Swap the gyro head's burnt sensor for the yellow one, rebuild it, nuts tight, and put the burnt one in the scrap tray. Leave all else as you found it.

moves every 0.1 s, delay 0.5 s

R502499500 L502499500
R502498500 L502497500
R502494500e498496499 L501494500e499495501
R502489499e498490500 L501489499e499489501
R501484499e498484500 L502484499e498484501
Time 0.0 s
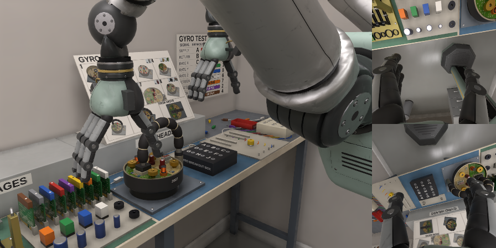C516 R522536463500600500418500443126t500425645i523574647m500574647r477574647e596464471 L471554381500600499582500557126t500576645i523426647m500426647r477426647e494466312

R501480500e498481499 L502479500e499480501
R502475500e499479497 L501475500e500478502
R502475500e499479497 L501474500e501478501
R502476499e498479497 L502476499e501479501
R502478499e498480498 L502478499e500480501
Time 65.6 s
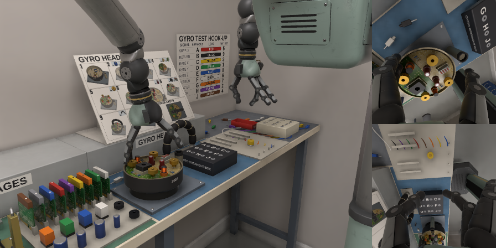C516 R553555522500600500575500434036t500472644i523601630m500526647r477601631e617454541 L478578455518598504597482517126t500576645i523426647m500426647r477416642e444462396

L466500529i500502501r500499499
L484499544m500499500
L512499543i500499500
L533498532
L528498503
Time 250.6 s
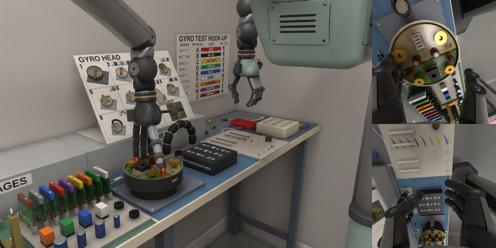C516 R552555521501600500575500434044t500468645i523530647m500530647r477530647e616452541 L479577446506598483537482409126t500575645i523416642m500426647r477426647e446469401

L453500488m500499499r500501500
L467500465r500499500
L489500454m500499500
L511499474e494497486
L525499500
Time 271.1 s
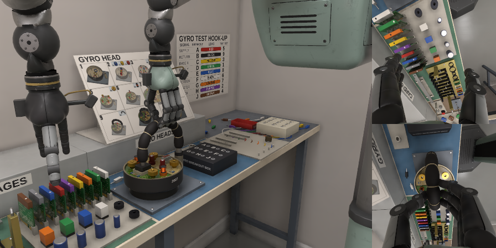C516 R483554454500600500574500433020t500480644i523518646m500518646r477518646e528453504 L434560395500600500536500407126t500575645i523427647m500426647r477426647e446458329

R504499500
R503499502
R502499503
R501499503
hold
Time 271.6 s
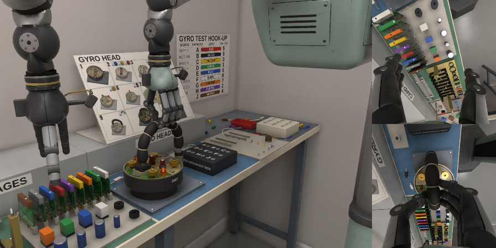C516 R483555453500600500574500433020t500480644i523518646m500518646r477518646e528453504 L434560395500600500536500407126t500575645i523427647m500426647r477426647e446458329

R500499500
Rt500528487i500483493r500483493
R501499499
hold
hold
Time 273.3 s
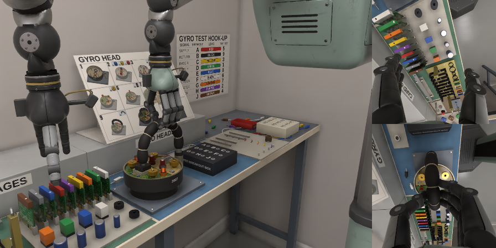C516 R483555454499600500574501433020t500480644i523517646m500517646r477517646e528453504 L434560395500600500536500407126t500575645i523427647m500426647r477426647e446458329

hold
hold
Rt500516494i500492497m500492497r500492497
Rt500501500i500499500m500499500r500499500
Rt500499500i500501500m500501500r500501500
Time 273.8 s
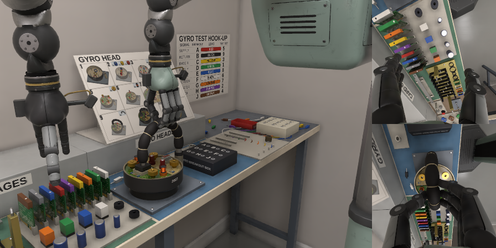C516 R483555454500600500574500433020t500480644i523517646m500518646r477517646e528453504 L434560396500600500536500407126t500575645i523427647m500426647r477426647e446458329

hold
Rt500500499i500501500m500501500r500501500
Rt500500499i500502500m500501500r500501500
Rt500496499i500505500m500505500r500505500
Rt500491500i500509500m500510500r500510500
Rt500491500i500509500r500510500
Rt500495500m500507500
Rm500503500
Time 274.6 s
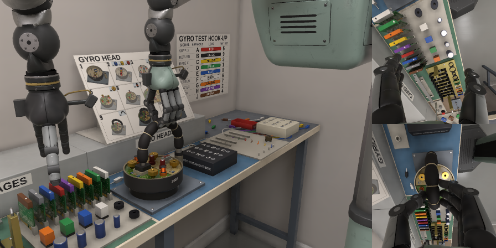C516 R483554454500600500574500433025t500477645i523519646m500519646r477519646e528453504 L434560395500600500536500407126t500575645i523427647m500426647r477426647e446458329

Ri500502500
R501494500e500493498
R501485500
R502479500
R502478500
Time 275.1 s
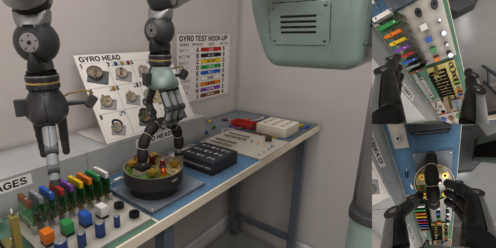C516 R483554454500600500574500433043t500469644i523529646m500529647r477529646e528453504 L434560395500600500536500407126t500575645i523427647m500426647r477426647e446458329

R502484500e502486497
Re500490496
hold
hold
hold
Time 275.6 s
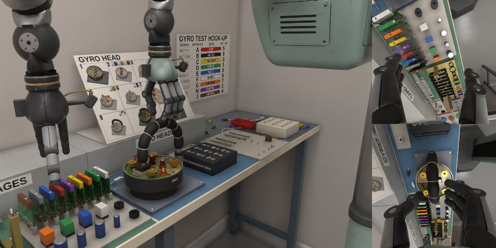C516 R483548454500600500574501433043t500469644i523530646m500530647r477530646e529448504 L434560395500600500536500407126t500575645i523427647m500426647r477426647e446458329

hold
Rt500499501m500501500r500501500
Rt500493503i500511503m500507502r500511502
Rt500479505i500530503m500521504r500534502
Rt500466502i500555493m500534502r500553494
Rt500467499i500554486m500536498r500559481
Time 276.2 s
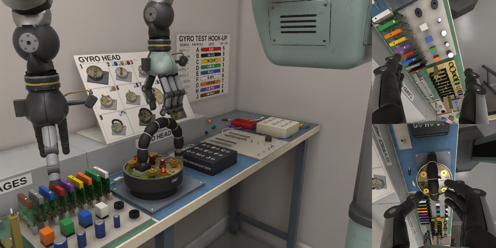C516 R483545454500600500574500433043t500469644i523530646m500530647r477530646e530444503 L434560395500600500536500407126t500575645i523427647m500426647r477426647e446458329

Rt500473496i500537485m500525496r500538483
Ri500515491r500519488
Ri500507494r500508493
Ri500506495r500505496
R502499501500501500500t500500499i500510492m500499500
R506499504500504500500t500504500m500495500
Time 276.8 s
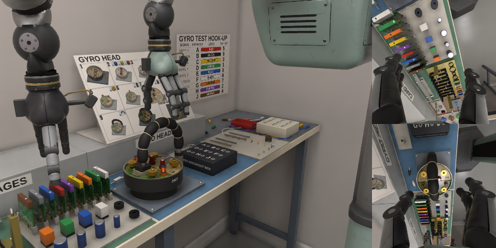C516 R483545454500600500574500433103t500441649i523580644m500562650r477581643e530444504 L434560395500600500536500407126t500575645i523427647m500426647r477426647e446458329

R511500509500508500500t500508500m500492500
R519501517500515501500t500510500m500490500
R527502524500522501500t500510499m500490499e520503526
R534502531501528501500t500508499m500490499e526493527
R539502535501532501500t500506499m500490499e532493530
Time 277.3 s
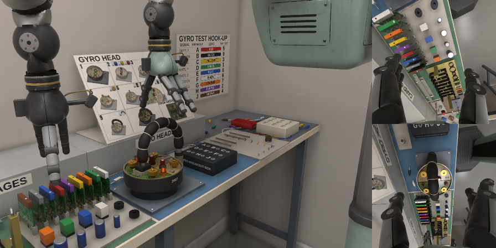C516 R483545454500600500574500432126t500426645i523597634m500574647r477603629e530444504 L434560395500600500536500407126t500575645i523427647m500426647r477426647e446458329

R541502535500533502500t500506500m500490500e537500533
R540503535500533502500t500506500m500489500e540505533
R539503536500534502500t500507500m500488500e542507530
R540504536500534501500t500508500m500488500e545507528
R540504536500533501500t500509500m500488500e548506525
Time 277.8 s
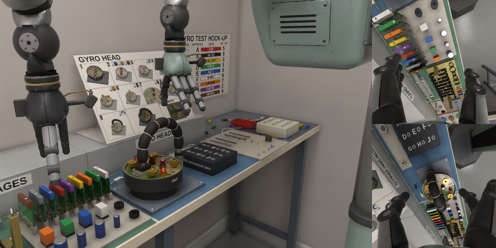C516 R494546465499600501547502412102t500439645i523602630m500558647r477603629e539444515 L434560396500600500536500407126t500575645i523427647m500426647r477426647e446458329

R540503536500533502500t500509500m500488500e553507522
R540502535500533502500t500509500m500488500e556508519
R540503536499534502500t500509500m500495500e559509514
R540503536499534502500t500509500m500495500
R539503535500533502500t500509500m500497500
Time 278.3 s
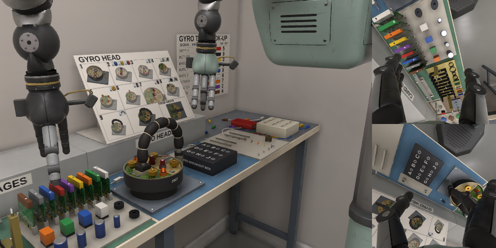C516 R516548484496600503484502401077t500447645i523602630m500542646r477603629e562446532 L434560396500600500536500407126t500575645i523427647m500426647r477426647e446458329

R539503536500533503500t500510500
R539504536499533503500m500499500
R540503536499533503500t500508498i500499501m500487497r500498502
R540503536499533503500t500501499i500500499m500499500r500499500
R539503535499533502500t500503500
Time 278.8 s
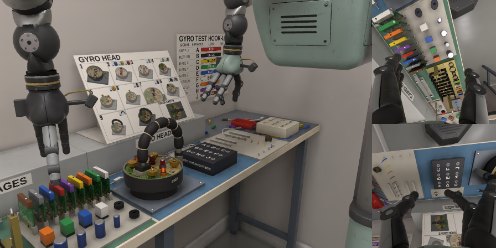C516 R537550505494600504428499431052t500459645i523602630m500529646r477603629e595451542 L434560396500600500536500407126t500575645i523427647m500426647r477426647e446458329

R538503535499533502500t500503501i500502498r500501499
R536503533499531503500i500502498r500502498
R533504529499528503500t500502500
R527505524499523502500i500504496r500504496 L501499499
R522508520499519502500i500504496r500504496
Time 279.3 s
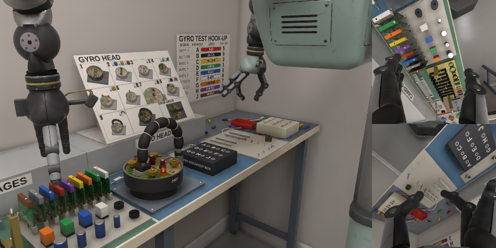C516 R558552525492599506401492488033t500470644i523601630m500520645r477602630e632461537 L434560396500600500536500407126t500575645i523427647m500426647r477426647e446458329

R520516518499518502500
R519526516500516501500
R514535511500511501500
R507540505500505501500
R503541502
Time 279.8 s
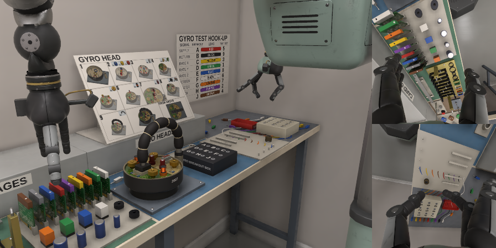C516 R577554542490599507410488542035t500472645i523599632m500525646r477599632e653470524 L434560396500600500536500407126t500575645i523427647m500426647r477426647e446458329

R501539500
R500532499
R500523498
R501511498
R501502498
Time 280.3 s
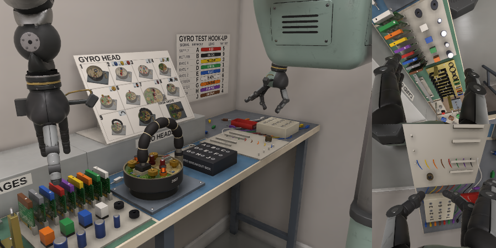C516 R585570550490599508424487563035t500472645i523599632m500525646r477599632e656471522 L434560396500600500536500407126t500575645i523427647m500426647r477426647e446458329

hold
R500499499500501500500
hold
hold
hold
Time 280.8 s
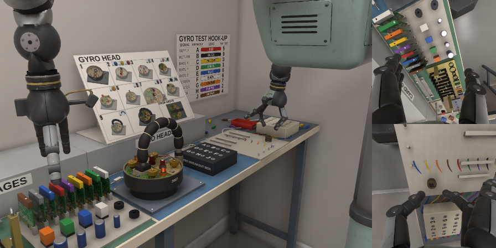C516 R585586550490599508423487563035t500472645i523599632m500525646r477599632e650471527 L434560396500600500536500407126t500575645i523427647m500426647r477426647e446458329

hold
R500499499
R499499498
hold
hold
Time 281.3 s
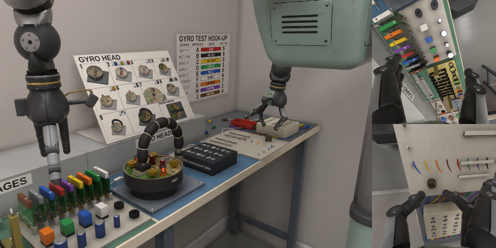C516 R585586550490599508424487564035t500472645i523599632m500525646r477599632e650471527 L434560396500600500536500407126t500575645i523427647m500426647r477426647e446458329

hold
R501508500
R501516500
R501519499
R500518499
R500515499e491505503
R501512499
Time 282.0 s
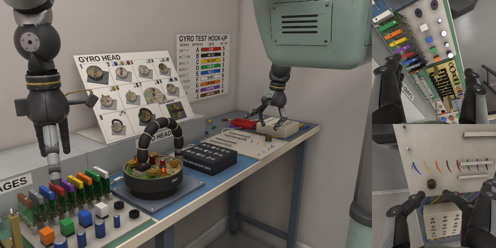C516 R584586550490599508424487564035t500472645i523599632m500525646r477599632e650471527 L434560396500600500536500407126t500575645i523427647m500426647r477426647e446458329

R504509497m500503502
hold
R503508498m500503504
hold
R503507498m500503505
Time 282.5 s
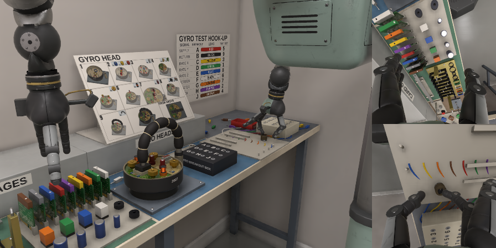C516 R584595550490599509424486564034t500472645i523599632m500524645r477599632e645472530 L434560396500600500536500407126t500575645i523427647m500426647r477426647e446458329

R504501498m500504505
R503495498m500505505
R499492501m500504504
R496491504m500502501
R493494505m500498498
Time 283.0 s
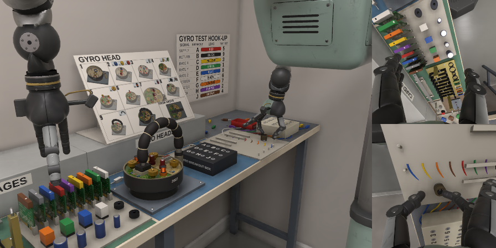C516 R584595550488599510424485564034t500472645i523599632m500524644r477599632e645472530 L434560395500600500536500407126t500575645i523427647m500426647r477426647e446458329

R491499506
R493504504m500498498
R497509502
R500511500
R501510499
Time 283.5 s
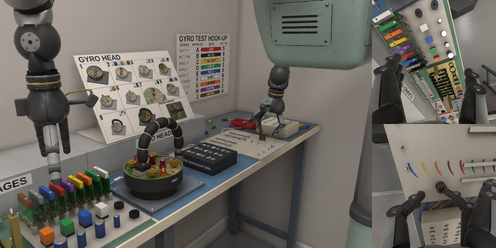C516 R583593551490599509424487564039t500472645i523599632m500529649r477599632e646472530 L434560396500600500536500407126t500575645i523427647m500426647r477426647e446458329

R501506499
R501501499
hold
hold
R498499501
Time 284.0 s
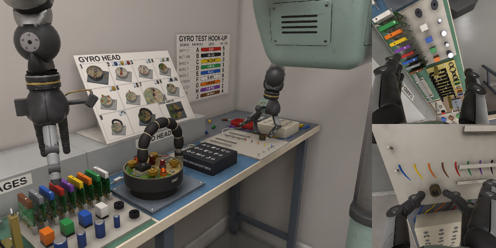C516 R580596553490599508424487564036t500472645i523599632m500526647r477599632e641473533 L434560396500600500536500407126t500575645i523427647m500426647r477426647e446458329

R497500503
R498500503
R499499501
hold
hold
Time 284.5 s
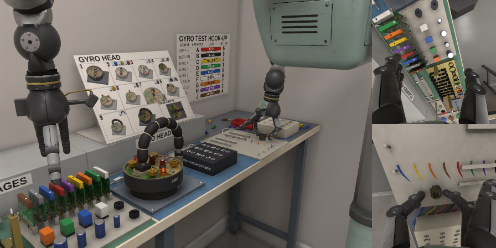C516 R580597553490599508424487564036t500472645i523599632m500526647r477599632e640473533 L434560396500600500536500407126t500575645i523427647m500426647r477426647e446458329

Rt500502500i500504497m500498500r500503497
Rt500505500m500495500
Rm500495500
Rt500505500m500495500
Rt500505500m500495500r500504496
Rt500505500m500495500
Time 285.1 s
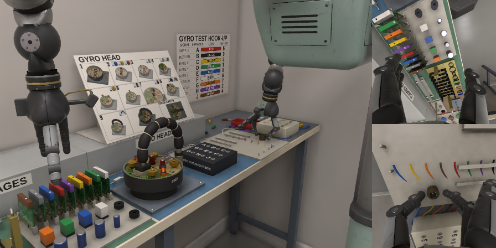C516 R579597554490599508424487564036t500472645i523599632m500526647r477599632e639474533 L434560396500600500536500407126t500575645i523427647m500426647r477426647e446458329

Rt500500501m500495500
Rt500503499m500495498
Rt500509497i500496503m500486495r500502498
Rt500515494i500494505m500479491r500498501
R501498499t500515494i500494505m500479491r500496503
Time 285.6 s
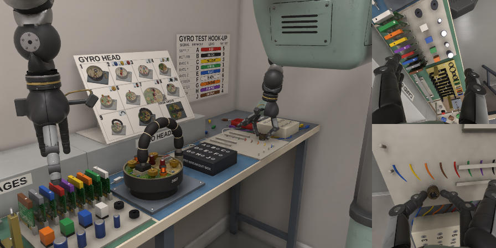C516 R579597554490599508424487564025t500478645i523602629m500520647r477598633e639474533 L434560396500600500536500407126t500575645i523427647m500426647r477426647e446458329

R501490499t500516494i500494505m500478490r500495503
R500480500i500494505r500497502
R500470503i500493505
R499465509i500493504r500501499
R496473527
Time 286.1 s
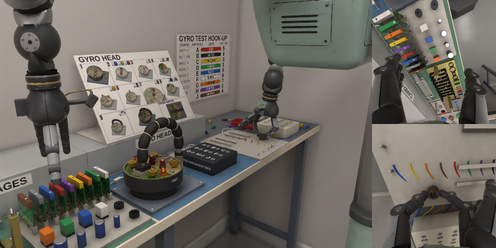C516 R579597554490599508424487564020t500480645i523598633m500517646r477595636e639474533 L434560396500600500536500407126t500575645i523427647m500426647r477426647e446458329

R493486544i500495503
R491495552i500493504
R491498554
R492499553e464499515
R492499552
